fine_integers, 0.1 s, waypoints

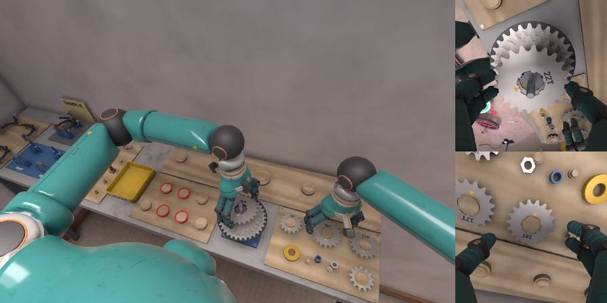R 392 -279 62, 1 4 -100, -37 93 3, 90, tips 0 -54 145, 12 53 147, -12 53 147. L 338 -50 120, -7 -9 -99, 91 -40 -3, 86, tips 0 52 146, 12 -51 147, -12 -50 147. Base. Camera 13 -206 749, 59 31 -74, 36 -93 -10
39182,-27874,6158,-5849,30706,539,8958,0,-5397,14543,1151,5291,14715,-1152,5251,14701,33778,-4978,11979,25978,16930,-1600,8584,0,5213,14558,1152,-5134,14687,-1151,-5029,14707,0,0,0

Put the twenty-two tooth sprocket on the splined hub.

39193,-27843,6185,-5919,30696,509,9000,0,-5389,14546,1152,5330,14712,-1152,5289,14698,33845,-5077,11387,26079,16790,-1607,7095,0,4759,14562,1151,-4682,14697,-1152,-4739,14730,-38,-28,-4
